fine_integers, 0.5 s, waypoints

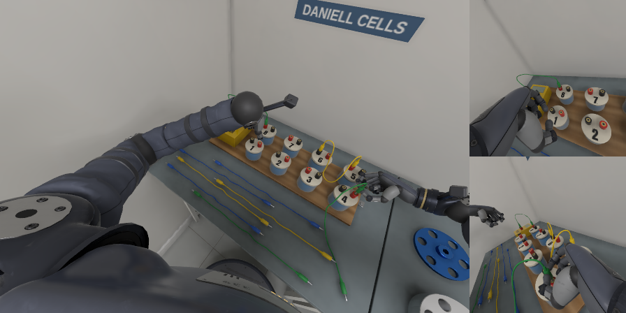R 497 -256 121, -34 78 -52, 92 40 0, 2, tips 18 34 106, 18 58 108, 6 45 63, -10 43 56, -22 41 51. L 549 99 209, 11 -23 -97, -91 -42 0, 9, tips 18 -30 106, 18 -64 108, 6 -44 74, -10 -40 66, -21 -39 59. Base. Camera 119 26 643, 56 21 -80, 35 -94 0
49726,-25598,12089,-12059,-18412,-6739,238,1772,3425,10647,1834,5785,10782,631,4542,6261,-1025,4317,5625,-2189,4141,5096,54884,9947,20920,25204,-16019,3314,855,1764,-3029,10600,1809,-6403,10820,643,-4365,7386,-966,-4019,6583,-2104,-3914,5938,0,0,0

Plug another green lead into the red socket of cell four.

49510,-25712,10536,-12057,-18406,-6738,0,1879,4955,9848,2126,4300,9801,631,4544,6252,-1036,4336,5607,-2118,4141,5156,54941,9927,20939,25204,-16020,3312,909,1817,-2986,10592,1810,-6385,10812,568,-4345,7371,-971,-4009,6580,-2163,-3925,5886,3,0,9
